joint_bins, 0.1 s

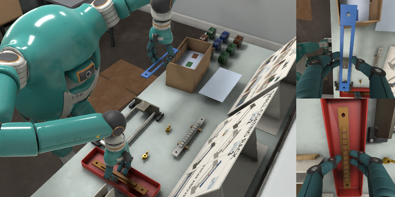R joints 109 72 -88 112 94 -77 -26, 475 -211 29, 0 -2 -100, 1 100 -2, 19, tips 0 -19 145, 12 18 147, -12 18 147. L joints 122 81 -71 128 -65 94 74, 375 191 193, 0 0 -100, 100 -2 0, 24, tips 0 21 145, 12 -20 147, -12 -20 146. Torso joints 404. Base. Camera 867 -608 858, -42 61 -68, 83 56 -1

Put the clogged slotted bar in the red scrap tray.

130 128 130 128 130 125 128 50 128 128 128 128 129 128 128 128 128 128 128 128 128 128 128 128 19 128 128 128 128 128 128 128 128 128 128 128 128 128
